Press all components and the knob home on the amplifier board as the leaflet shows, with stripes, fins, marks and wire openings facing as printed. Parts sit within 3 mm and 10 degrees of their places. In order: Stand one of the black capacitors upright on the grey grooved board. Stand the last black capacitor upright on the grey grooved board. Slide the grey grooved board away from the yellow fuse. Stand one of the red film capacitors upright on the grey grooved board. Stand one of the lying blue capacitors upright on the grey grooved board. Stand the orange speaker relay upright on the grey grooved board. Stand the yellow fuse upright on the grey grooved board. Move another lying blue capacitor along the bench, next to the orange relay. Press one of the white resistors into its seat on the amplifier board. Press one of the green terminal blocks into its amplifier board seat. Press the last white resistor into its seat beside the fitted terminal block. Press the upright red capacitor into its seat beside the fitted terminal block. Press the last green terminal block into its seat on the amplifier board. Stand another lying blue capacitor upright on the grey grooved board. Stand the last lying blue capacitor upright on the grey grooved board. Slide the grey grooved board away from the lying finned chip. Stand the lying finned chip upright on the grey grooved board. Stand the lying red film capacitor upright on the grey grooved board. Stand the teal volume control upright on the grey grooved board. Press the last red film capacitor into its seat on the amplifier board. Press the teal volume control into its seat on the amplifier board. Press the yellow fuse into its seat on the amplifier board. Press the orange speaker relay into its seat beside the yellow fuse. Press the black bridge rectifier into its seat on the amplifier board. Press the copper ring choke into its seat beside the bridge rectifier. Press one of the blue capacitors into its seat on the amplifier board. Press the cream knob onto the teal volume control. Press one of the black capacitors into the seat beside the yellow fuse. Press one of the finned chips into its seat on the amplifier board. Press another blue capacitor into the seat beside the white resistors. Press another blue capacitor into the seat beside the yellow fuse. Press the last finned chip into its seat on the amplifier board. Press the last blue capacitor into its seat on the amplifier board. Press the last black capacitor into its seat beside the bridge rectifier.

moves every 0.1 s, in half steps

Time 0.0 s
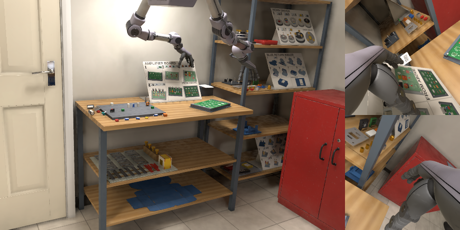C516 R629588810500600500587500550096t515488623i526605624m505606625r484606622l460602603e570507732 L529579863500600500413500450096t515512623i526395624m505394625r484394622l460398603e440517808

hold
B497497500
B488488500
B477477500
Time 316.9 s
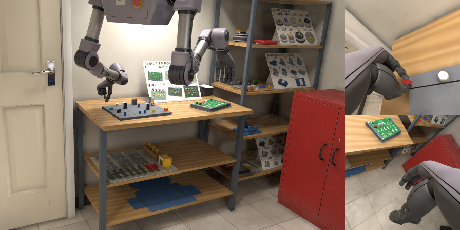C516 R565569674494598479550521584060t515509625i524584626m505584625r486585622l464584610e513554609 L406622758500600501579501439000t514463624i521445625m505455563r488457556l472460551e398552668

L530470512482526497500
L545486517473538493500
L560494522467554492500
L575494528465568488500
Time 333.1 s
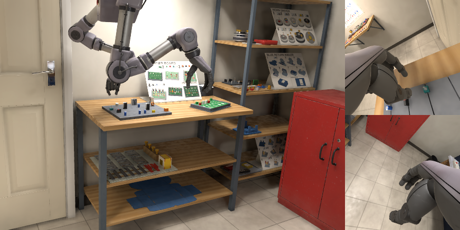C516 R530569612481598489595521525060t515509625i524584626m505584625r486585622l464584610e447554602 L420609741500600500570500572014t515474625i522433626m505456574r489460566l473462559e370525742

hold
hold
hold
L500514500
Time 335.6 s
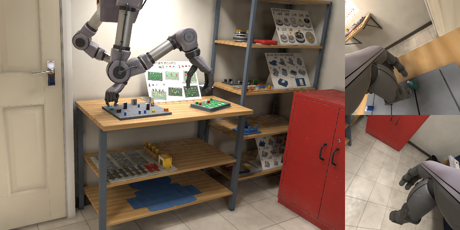C516 R530569612481598489595521525060t515509625i524584626m505584625r486585622l464584610e447554602 L417628743500600499570501571014t515474625i522433626m505456574r489460566l473462559e377535733

L497524502
L498518501
L498512501
hold
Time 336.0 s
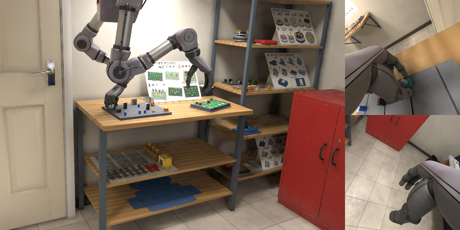C516 R530569612481598489595521525060t515509625i524584626m505584625r486585622l464584610e447554602 L417632743500600499570501571014t515474625i522433626m505456574r489460566l473462559e379536732

hold
Lt501497500i500503500
Lt500494500i499506500
Lt500494500i499506500
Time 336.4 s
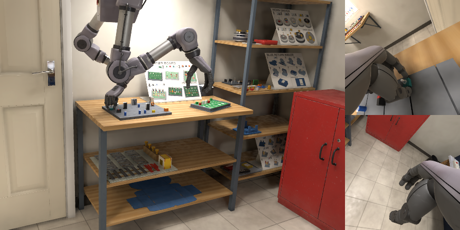C516 R530569612481598489595521525060t515509625i524584626m505584625r486585622l464584610e447554602 L417632743500600499570501571009t515470625i522437626m505456574r489460566l473462559e379537732

Lt500495500i500506500
Lt500495500i499507500
Lt501495499i500506498
Lt501488496i499513495m500500497r500500498l500500498
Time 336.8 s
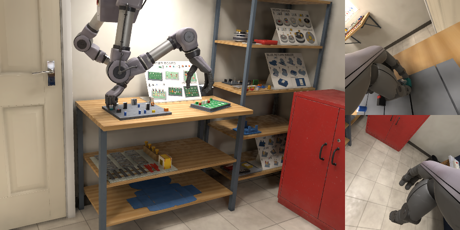C516 R530569612481598489595521525060t515509625i524584626m505584625r486585622l464584610e447554602 L417632743500600499570501571005t515469625i522440626m505456574r489460566l473462559e379536732

Lt502480493i498519491r500500497
Lt503480492m500500497l500500498
Lt504479492i498520491m500500497r500500497l500500498
Lt505479493m500500497r500500497l500500498
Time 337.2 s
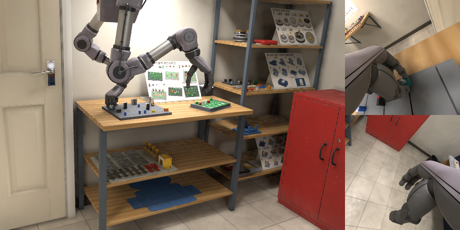C516 R530569612481598489595521525060t515509625i524584626m505584625r486585622l464584610e447554602 L417632743500600499570501571003t513467624i521441626m505456570r489460562l473462556e379537732

Lm500500497l500500498
Lm500500497r500500497l500500498
hold
Lt506480493m500500497r500499497l500499498
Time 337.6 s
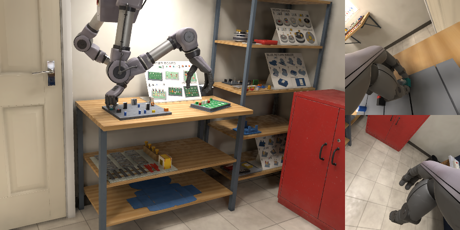C516 R530569612481598489595521525060t515509625i524584626m505584625r486585622l464584610e447554602 L417632743500600499570501571003t513467624i521441626m505456566r489460558l473462554e379537732

L500498500
L500490500
L500482500m500499498r500499499l500499498
L500474500
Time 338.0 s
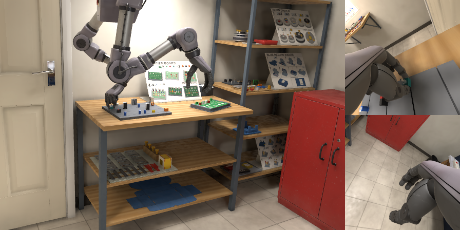C516 R530569612481598489595521525060t515509625i524584626m505584625r486585622l464584610e447554602 L417630743500600499570501571003t513467624i521441626m505456564r488459557l473461552e378536733

L500464500
L500452500
L500444500
L501442502
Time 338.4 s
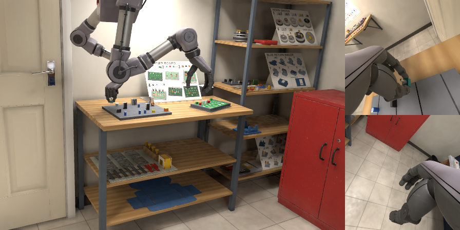C516 R530569612481598489595521525060t515509625i524584626m505584625r486585622l464584610e447554602 L417619743500600500570500571004t513467624i521441626m505455563r488458556l472460551e373530737

L501454502
L500476500498500501500
hold
hold
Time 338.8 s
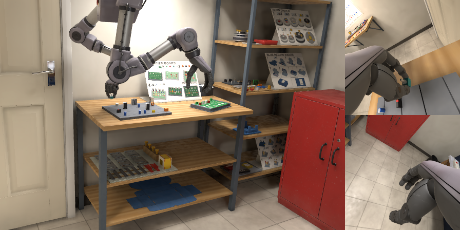C516 R530569612481598489595521525060t515509625i524584626m505584625r486585622l464584610e447554602 L417614743499600499570501571004t513467624i521441626m505455563r488458556l472460551e371526742

hold
B504499497
Lt506479493i498521491r500499499l500499500 B514494487
B528488473
B540482459
